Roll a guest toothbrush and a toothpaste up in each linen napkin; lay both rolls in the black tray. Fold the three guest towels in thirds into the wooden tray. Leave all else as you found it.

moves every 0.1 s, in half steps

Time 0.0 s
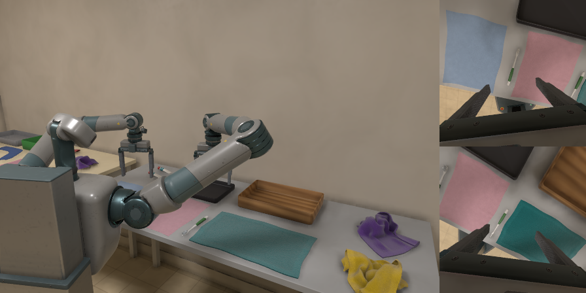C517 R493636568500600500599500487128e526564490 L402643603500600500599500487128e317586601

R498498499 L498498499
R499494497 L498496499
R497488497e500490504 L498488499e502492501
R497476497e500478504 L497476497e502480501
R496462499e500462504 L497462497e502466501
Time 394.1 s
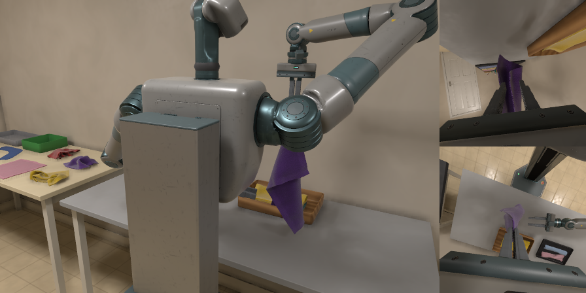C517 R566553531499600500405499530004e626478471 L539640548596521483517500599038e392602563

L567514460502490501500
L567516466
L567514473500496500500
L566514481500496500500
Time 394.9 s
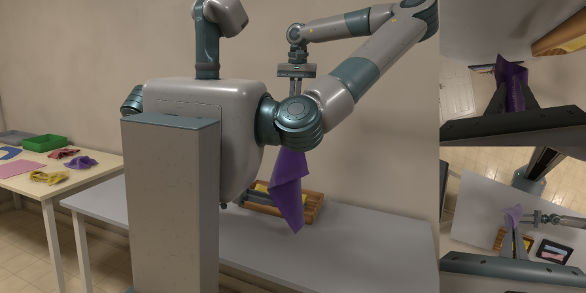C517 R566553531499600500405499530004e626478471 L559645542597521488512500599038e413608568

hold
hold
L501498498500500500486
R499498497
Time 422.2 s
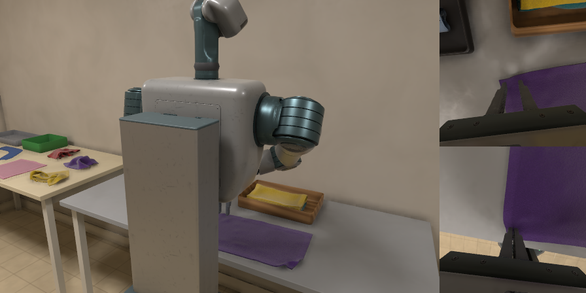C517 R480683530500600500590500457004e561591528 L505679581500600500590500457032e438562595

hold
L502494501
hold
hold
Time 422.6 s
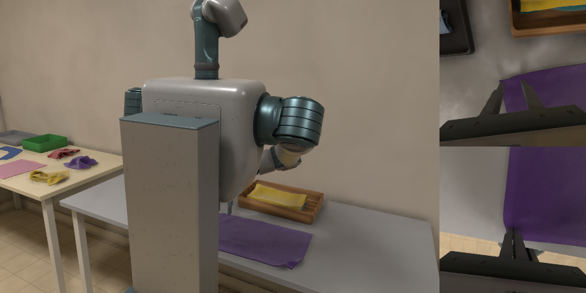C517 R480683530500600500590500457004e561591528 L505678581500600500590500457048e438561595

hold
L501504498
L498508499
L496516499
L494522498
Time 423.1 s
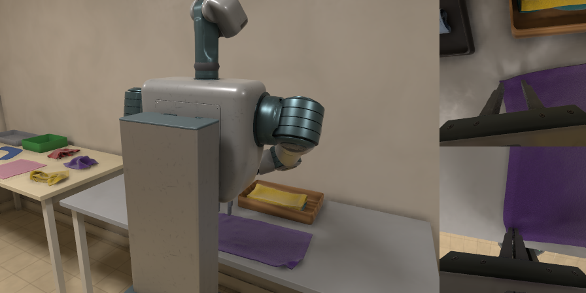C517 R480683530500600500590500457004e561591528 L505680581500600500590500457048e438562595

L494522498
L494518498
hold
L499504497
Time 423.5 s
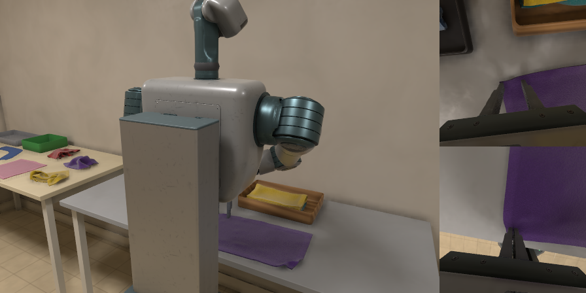C517 R480683530500600500590500457004e561591528 L504683581500600500590500457048e438564594

hold
R501504496
L499502497
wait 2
L501502496
L504502495500500500494
L505502493
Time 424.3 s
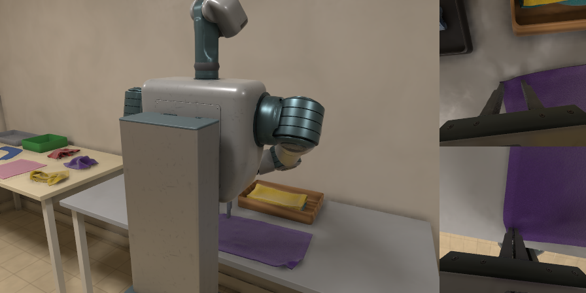C517 R480683530500600500590500457004e560591528 L504683581500600500590500457042e438564594

L505502493500500500496
L505502493
L504502495500500500496
L504502495
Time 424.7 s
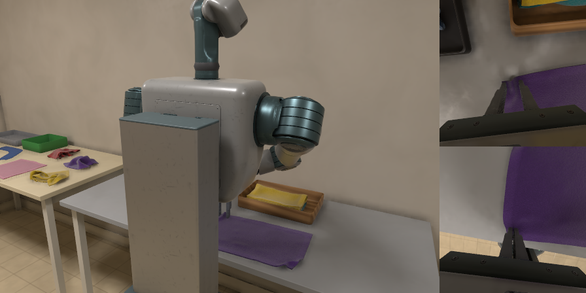C517 R480683530500600500590500457004e560591528 L505683581500600500590500457034e438565594

L504502495500500500495
L505502493
L504502495502500501496
L504502495
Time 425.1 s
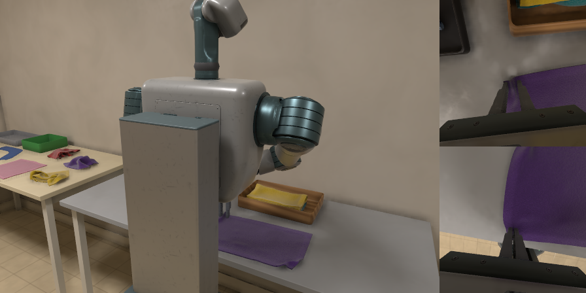C517 R480683530500600500590500457004e560591528 L506683581500600500590500457025e439565594

L504502495499500502496
L504502495
L504502495500500500495
L504502495
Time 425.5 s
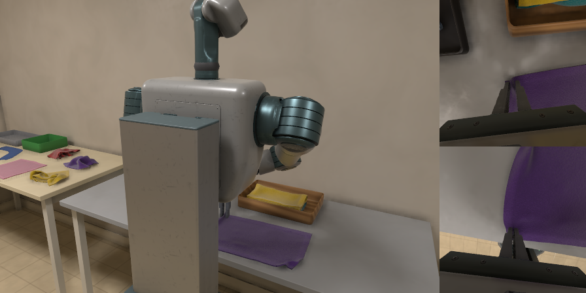C517 R480683530500600500590500457004e560591528 L506683580500600500590500457016e440565594

L504502495500500500496
L505502493
L504502495500500500497
L504502495
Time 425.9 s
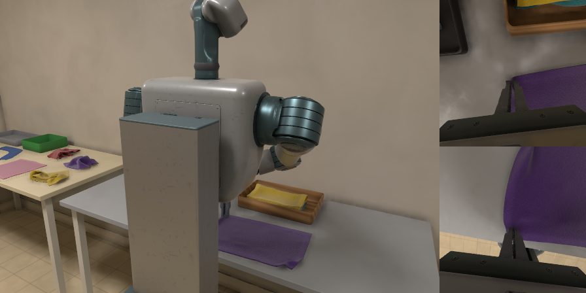C517 R480683530500600500590500457004e560591528 L507683580500600500590500457009e440565594

hold
hold
L501502496500502500497
hold
L501502496
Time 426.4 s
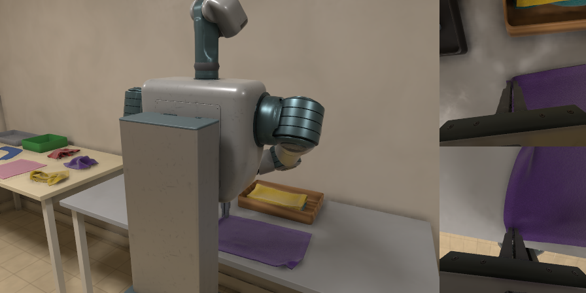C517 R480683530500600500590500457004e560591528 L507683580500600500590500456005e440565594

hold
hold
L501502496500500500490
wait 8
R507494494499500497500 L504492495499500497500
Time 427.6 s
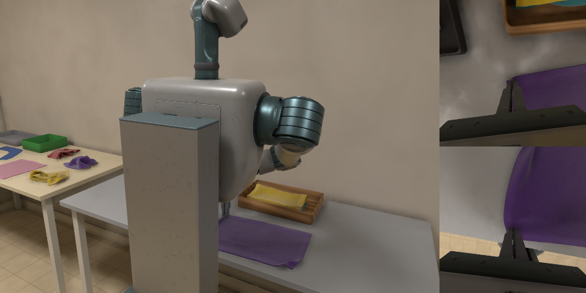C517 R480683530500600500590500457004e560591528 L507683580500600500590500456005e440565594

R512482492498500495500 L511482494497500497500e501488503
R520468488497500492500 L517468490496500494500e499480504
R525456486497500492500 L524456488496500494500
R527450485 L525454486
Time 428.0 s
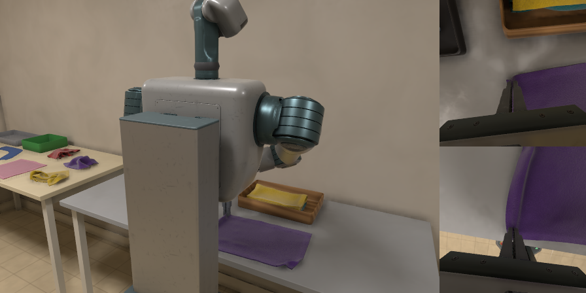C517 R482679529504600498590496457004e561588529 L509679579503600498590497456005e440563594

R529452486498500499500 L527454485500500500500
R532454485500500504500 L529458486503500503500
R534458484503500508500 L532460485505500509500
R537458482504500510500 L534462484506500511500
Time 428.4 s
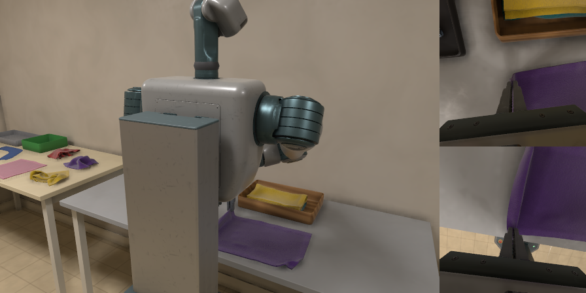C517 R487672527503600499590497457004e567584530 L514673577502600499590498457005e444559595

R539460479506500511500 L535462482506500511500
R544458476507500514500 L540462479507500514500
R551460475507500514500 L546460477507500514500
R556462473509500516500 L551464475509500516500
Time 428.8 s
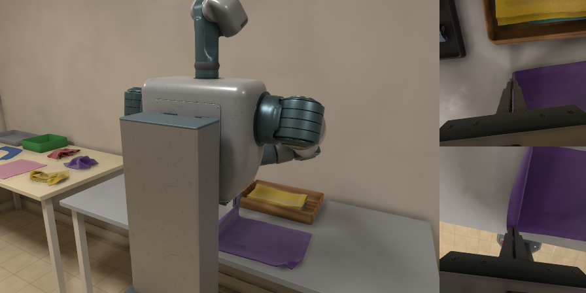C517 R494665524495600503590505457004e579581528 L520667574495600502590505457005e454555595

R560470472509500516500 L555470475510500517500
R559482472507500516500 L553482474509500516500
R554496472507500514500 L550494477509500514500
R549508474506500511500 L546508477507500514500
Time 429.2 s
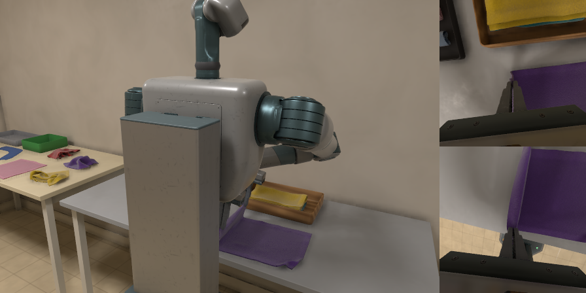C517 R503662520487599507589515457004e594579521 L529663571486599507589515457005e469554592

R546518475506500511500 L543516478508500512500
R546524477504500510500 L542522480506500511500
R546528477504500510500 L542524480506500511500
R547532478504500510500 L545528479506500511500
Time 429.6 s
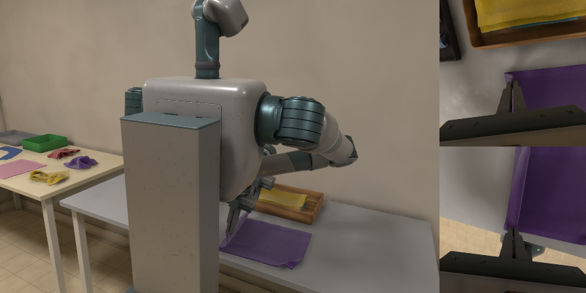C517 R511665516481598510588522458004e606582513 L536667568480597510588523458005e481557587

R548534476506500511500 L545528479506500511500
R548540476506500511500 L544530481507500509500
R546544477506500511500 L540534481507502509500
R538552481506500511500 L535544482507502509500
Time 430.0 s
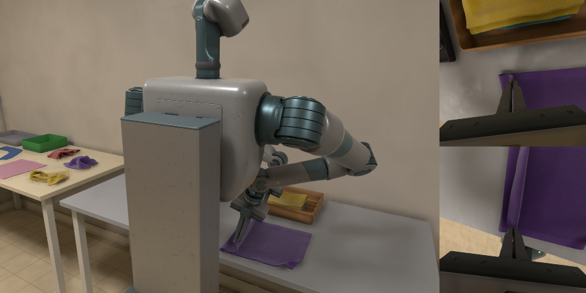C517 R519672513475596513586528459004e617585501 L543672565474596513586529459005e492563581

R531556482506500511500 L528552483507500509500
R520544488 L517542490
hold
hold
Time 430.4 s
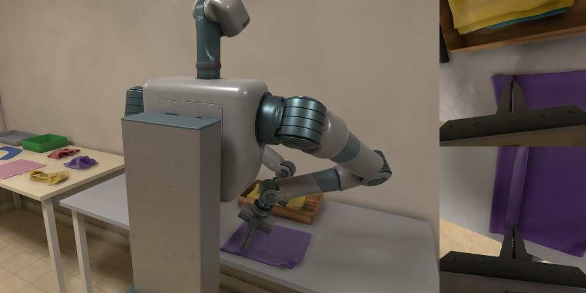C517 R523679511470594516585534459004e623589492 L547679562470594516585534459005e499569575

hold
hold
hold
L499498497
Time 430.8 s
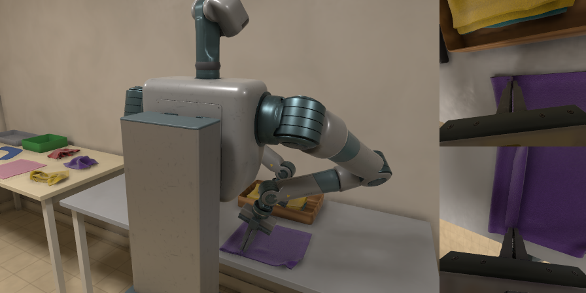C517 R523679511470594516585534459004e623589491 L547679563470594516585534459005e499569575

L499498497499500502500
R494498500
hold
hold
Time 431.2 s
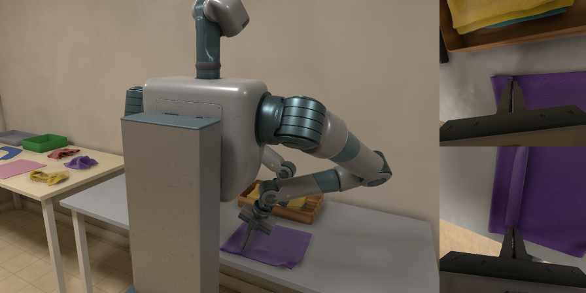C517 R523679511470594516585534459004e622589492 L547679563469594515585534459005e500569574

hold
hold
R496498500499500497513 L496498500499500497511
R493498502498500495529 L493496502498500495527
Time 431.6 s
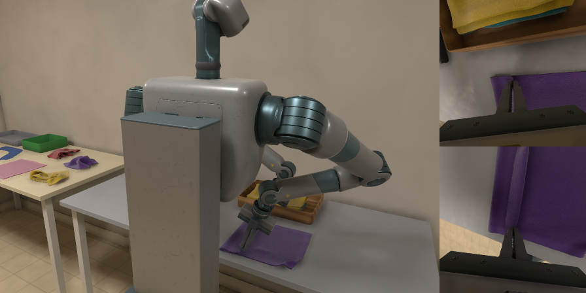C517 R523679511470594515585534459004e622590492 L547679562469594515585534459015e500569574

R488496504496500490500 L487494506496500490500e477488521
R484494507493500486516 L484494507494500487516
R482494508491500484500 L484494509491500484500
R484494507490500481500 L484494507490500481500
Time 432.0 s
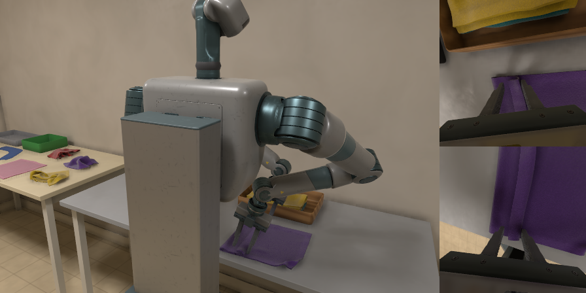C517 R521679512476596512587527458048e617589498 L545678564475596513587528458048e495567578

R487496506487500478500 L486496503487500478500
R491498505487500473500 L487498499486500475500
R495500507484500470500e428480575 L491502496484500470500
R497502507485500468500e424480573 L491502494485500468500
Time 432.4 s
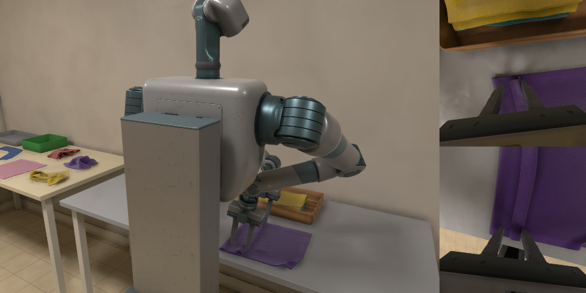C517 R519679513489599505589512457048e607588509 L544678564488599506589513457048e484566584

R502502507486500471500 L492502493484500470500
R502502505488500476500 L494502489486500475500
R508502501490500481500 L499502487490500483500
R513502499 L507502483494500489500
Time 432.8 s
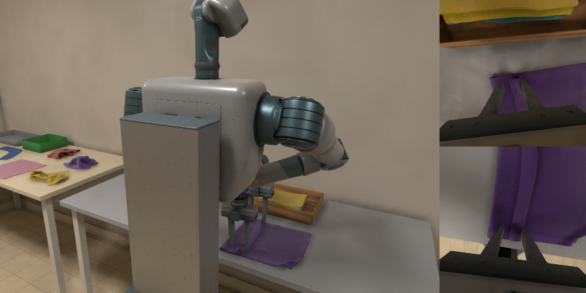C517 R520679514504600498590496457048e597585517 L543679563503600498590496457048e472568588

R523502496497500492500 L514500480497500492500
R531502493498500495500 L522502477498500495500
R537502489 L527502474
R538502485 L531502476499500497500
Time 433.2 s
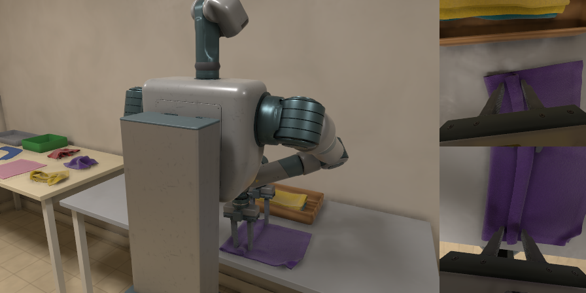C517 R524680514508600496590491457048e598584517 L546679560507600496590492456048e472569588

R540500479 L536500475
R544498476 L541498473
R548498472 L549496470
R553498469498500499500 L553496469
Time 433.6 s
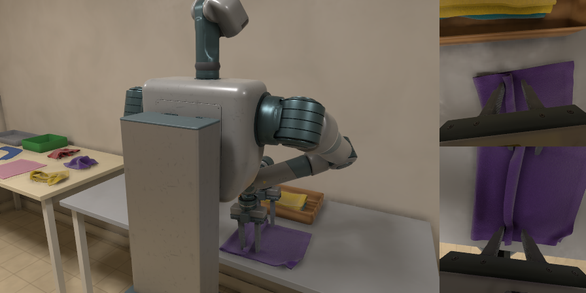C517 R531680511508600496590491457048e605583513 L552680556507600496590492457048e478571585

R556498466 L558496467
R558494467 L558494467
R558490467500500500500 L557490469502500501500
R554484467502500501500 L556486473
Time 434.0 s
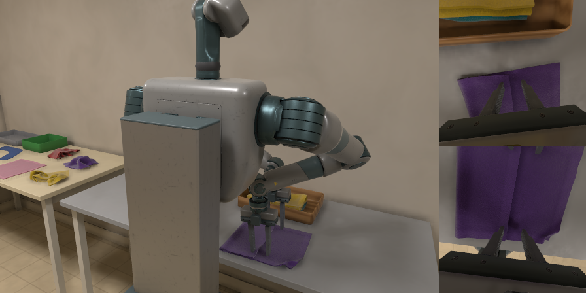C517 R540679506508600495590491457048e613581508 L561679551507600496590492457048e487572581

R552476467503500503500 L557478475503500503500
R550470466502500505500 L558474478502500505500
R551466464502500505500 L562472479504500506500
R549468463504500506500 L562474479504500506500
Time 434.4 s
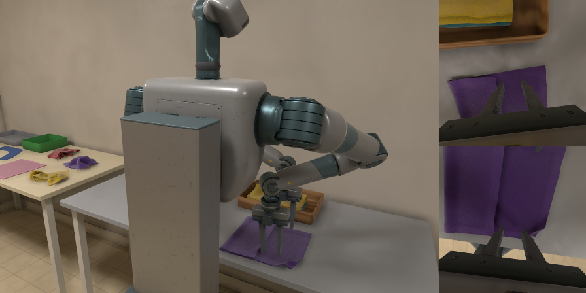C517 R549675500505600497590494457048e623576500 L571676548504600497590495457048e496571576

R551472462504500506500e569480418 L569478478504500506500
R552476460504500506500e571486403 L572482477504500506500
R547480463502500505500e562488408 L570486476
R538484468502500505500e550492417 L560490479503500503500
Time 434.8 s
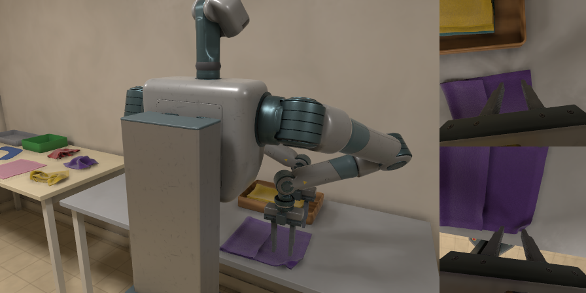C517 R558671495502600499590498457048e634574486 L583673544501600499590499456048e508570568

R523490479e534496440 L539492488
hold
R503496497 L505496498
hold
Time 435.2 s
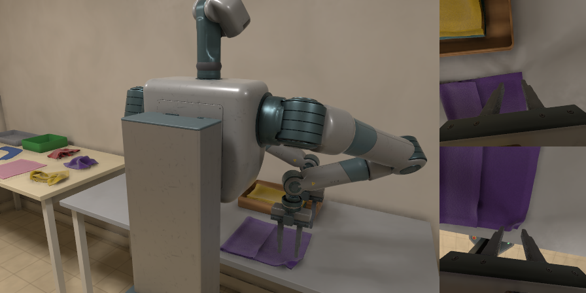C517 R561670492500600500590500457048e638573479 L588672543500600500590500456048e512571563

hold
hold
hold
L496498499
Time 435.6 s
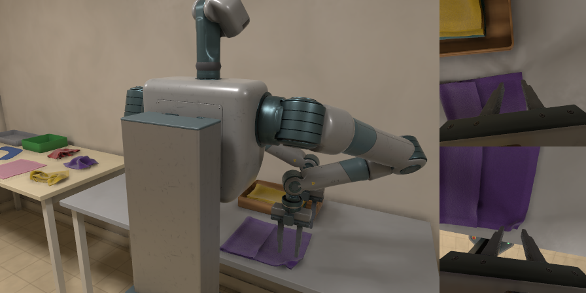C517 R561670492500600500590500457048e639573478 L588672542500600500590500456048e513571563

L495498502
hold
hold
hold
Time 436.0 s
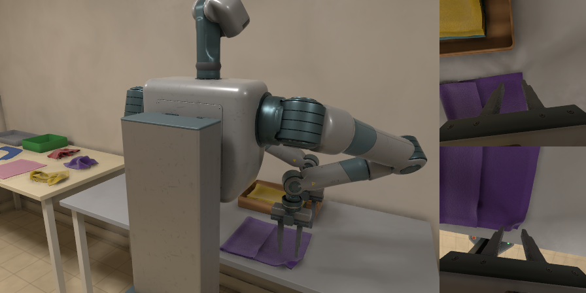C517 R561670492500600500590500457048e639573478 L588672543500600500590500456048e512571564

L496498499
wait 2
R499506502 L498504499
R503516508 L500512500
R509532514 L500526500
R515544521 L502536501
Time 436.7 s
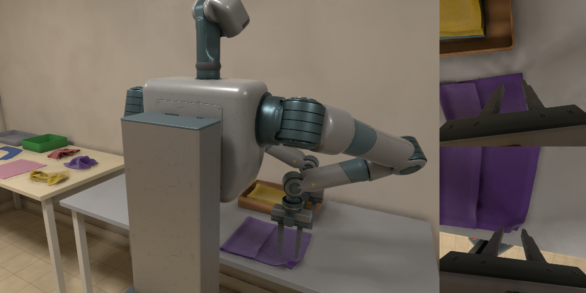C517 R562672493500600500590500457048e638574478 L588674543500600500590500457048e513572563

R518552524 L502542501
R518554524500500500497 L502542501
R515546521 L500536500
R510534517 L500528500
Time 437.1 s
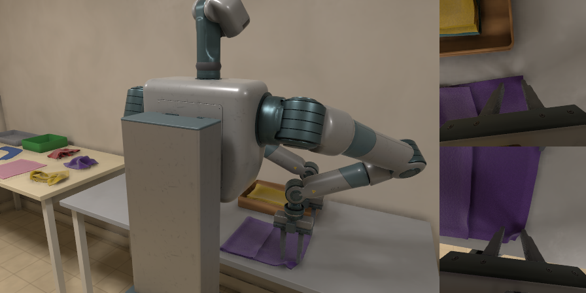C517 R565681497500600499590500457045e638576477 L589681543500600500590500456048e513577560

R504520510
hold
L498502499500500500497
hold
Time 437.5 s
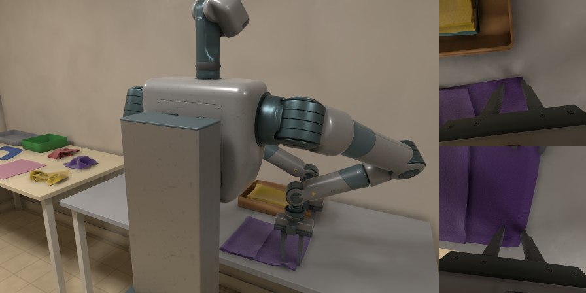C517 R566683498500600499590500457045e638577477 L589683543500600500590500456045e514578558

hold
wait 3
R497504503 L496502500
R495504502501500498494 L493502502500500500494
R494504504
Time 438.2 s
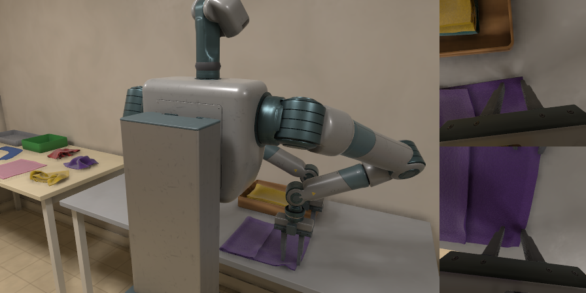C517 R566683498500600499590500457045e637577478 L589683543500600500590500456043e514578558

R492504503500500500490 L490502503500500500490
R493504502500500500500 L490502503500500500497
R495504502500500500497 L490502503500500500490
R493504502 L490502503500500500496
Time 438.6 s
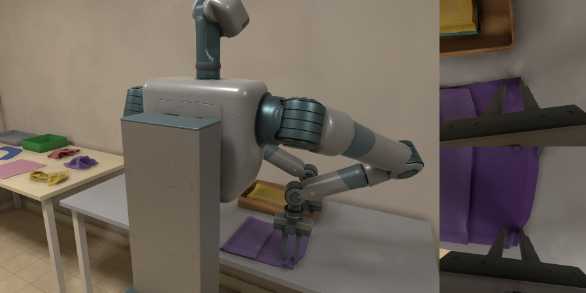C517 R565683499500600500590500457032e637577479 L588683544500600500590500456027e513578559

R493504502500500500495
L493502502500500500497
R496504500500500500496 L493502502500500500490
R493504502 L490502503
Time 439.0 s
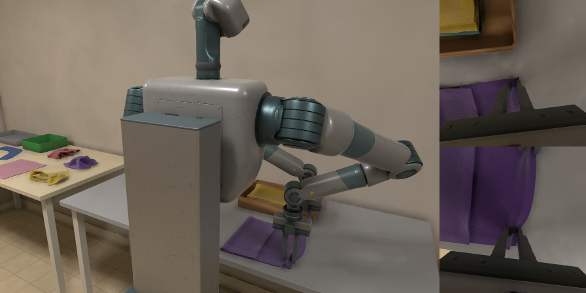C517 R564683499500600500590500457023e637577479 L588683544500600500590500456022e513578560

R494504500501500498496 L491502501500500500497
R493504502 L490502503
R494504500500500500496 L491502501500500500497
R493504502 L490502503
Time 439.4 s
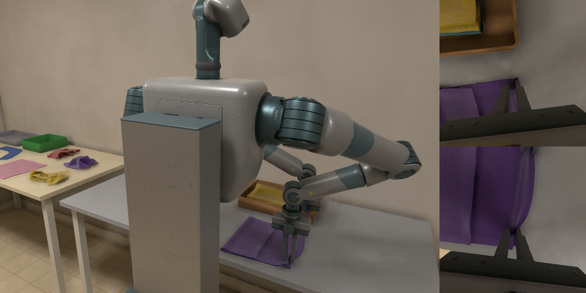C517 R564683500501600500590499457016e636578480 L587683544500600500590500456016e512578560

R493504502500500500495 L493502502500500500495
L492502503
R494504500 L493502502
R494504500500500500497 L493502502500500500497
